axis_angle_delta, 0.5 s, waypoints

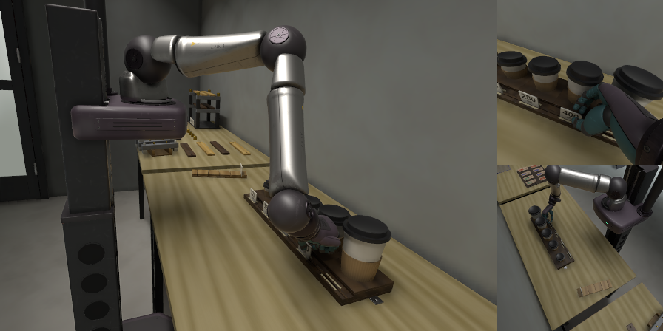R 396 -327 52, 13 45 -88, 99 0 15, 13, tips 16 33 124, 24 60 126, 7 61 125, -10 41 66, -21 39 59. Base. Camera -17 -851 448, 39 87 -30, 92 -39 7

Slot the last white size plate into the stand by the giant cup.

position: -0.9 1.8 14.8; rotation: 0.37 0.11 -0.92 1.5; gripper: 1.4; thumb: -0.1 -0.1 0.0; index: 0.0 0.1 -0.1; middle: -0.1 0.1 0.0; little: 0.0 0.0 0.0
base: 0.0 0.0 0.0
